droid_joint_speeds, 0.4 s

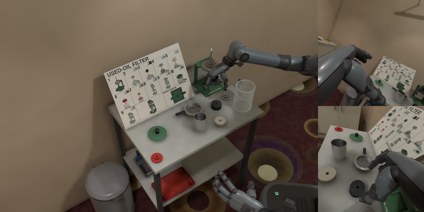R joints 0 42 3 112 58 -71 9, 532 -324 836, -7 30 -95, 98 19 -2, 46, tips 17 4 124, 27 89 125, 6 44 75, -13 40 67. L joints -31 59 7 112 -19 37 132, 455 296 991, 23 -92 -31, -92 -10 -38, 96, tips 17 13 122, 29 -106 123, 6 -107 125, -18 -107 121. Torso joints 614. Base. Camera 558 924 1978, 15 -69 -71, -99 -16 -6

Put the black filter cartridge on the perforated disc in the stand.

[-0.04, -0.06, -0.08, -0.10, -0.06, 0.13, -0.08, 0.52, 0.000, 0.000, 0.000, 0.000, 0.000, 0.000, 0.000, 0.000, 0.000, 0.000, 0.000, 0.000, 0.00, 0.00, 0.00, 0.00, 0.00, 0.00, 0.00, 0.00, 0.000, 0.000, 0.000, 0.000, 0.000, 0.000, 0.000, 0.000, 0.000, 0.000, 0.000, 0.000, 0.000, 0.000, 0.000, 0.000]
